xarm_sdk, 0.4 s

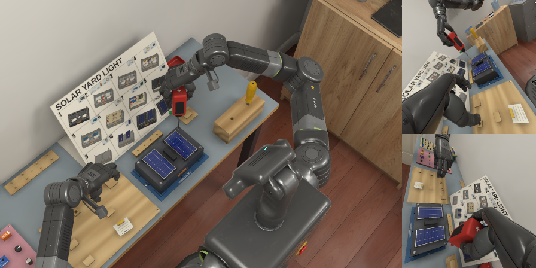R 470 -186 1061, -3 1 -100, 64 77 -1, 35, tips 14 20 124, 23 70 125, 6 70 125, -10 43 56, -22 41 51. L 433 149 986, 3 -13 -99, -20 97 -14, 64, tips 15 -7 125, 24 -86 126, 7 -87 125, -10 -40 66, -22 -39 60. Base. Camera -116 462 2347, 30 -41 -86, -73 -68 6
right.set_servo_cartesian([470.3, -186.0, 1060.7, -179.3, -1.6, 139.9])
right.set_gripper_position(312)
right.move_thumb(14.3, 19.6, 124.1)
right.move_index(22.9, 69.7, 125.2)
right.move_middle(5.6, 69.8, 124.8)
right.move_ring(-10.0, 43.2, 56.0)
right.move_little(-22.0, 41.4, 50.8)
left.set_servo_cartesian([433.3, 148.8, 986.0, -172.1, 0.2, -168.2])
left.set_gripper_position(565)
left.move_thumb(15.4, -7.5, 124.6)
left.move_index(23.6, -85.9, 125.6)
left.move_middle(6.5, -86.6, 125.0)
left.move_ring(-9.8, -40.2, 66.0)
left.move_little(-21.5, -39.3, 59.6)
base.move(0.0, 0.0, 0.0)

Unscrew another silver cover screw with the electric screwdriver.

right.set_servo_cartesian([469.2, -185.9, 1053.4, -179.3, -1.6, 139.9])
right.set_gripper_position(180)
right.move_thumb(19.2, 66.4, 103.3)
right.move_index(20.7, 45.8, 117.1)
right.move_middle(5.1, 46.9, 114.7)
right.move_ring(-10.1, 43.0, 55.8)
right.move_little(-21.7, 41.4, 50.7)
left.set_servo_cartesian([432.8, 148.9, 986.1, -172.1, 0.1, -168.2])
left.set_gripper_position(568)
left.move_thumb(15.3, -8.1, 124.6)
left.move_index(23.7, -85.3, 125.6)
left.move_ring(-9.8, -40.2, 65.8)
left.move_little(-21.0, -39.2, 58.9)
base.move(0.0, -0.1, 0.0)
